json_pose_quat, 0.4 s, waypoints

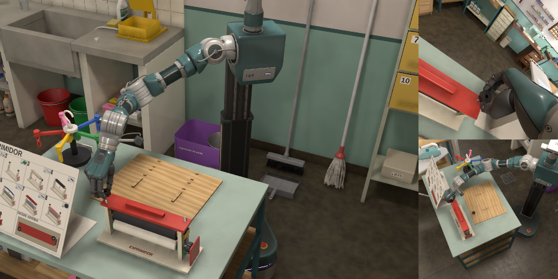R 521 -629 201, 0 -1 -100, 80 -60 1, 23, tips 15 28 124, 24 67 125, 6 65 125, -10 43 55, -22 42 51. Base. Camera 1717 -585 1171, -81 20 -55, 23 97 2
{"arm": {"position": [0.521, -0.629, 0.201], "rotation": [0.004, 0.894, 0.447, 0.000], "gripper": 0.023, "thumb": [0.015, 0.028, 0.124], "index": [0.024, 0.067, 0.125], "middle": [0.006, 0.065, 0.125], "ring": [-0.010, 0.043, 0.055], "little": [-0.022, 0.042, 0.051]}, "base": [0.000, 0.000, 0.000]}

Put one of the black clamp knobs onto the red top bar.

{"arm": {"position": [0.522, -0.628, 0.184], "rotation": [0.008, 0.894, 0.448, -0.002], "gripper": 0.008, "thumb": [0.016, 0.042, 0.120], "index": [0.023, 0.060, 0.123], "middle": [0.006, 0.058, 0.123], "little": [-0.021, 0.041, 0.051]}}
